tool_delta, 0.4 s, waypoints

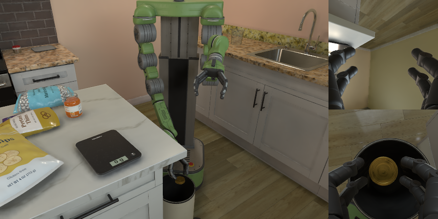R 89 1032 1117, 24 84 -48, -90 0 -44, 58, tips 19 -38 146, 18 36 147, -18 36 147, -18 -36 147. L 186 419 939, -23 61 -75, 96 0 -29, 90, tips 19 53 147, 18 -53 147, -18 -53 147, -18 53 147. Camera 1479, 0 47 88, 100 0 0

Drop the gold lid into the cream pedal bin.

R512501469500500500518t500491500i500510500m500511500r500490500 L500500500500500500501t500501500i500500500m500500500r500501500
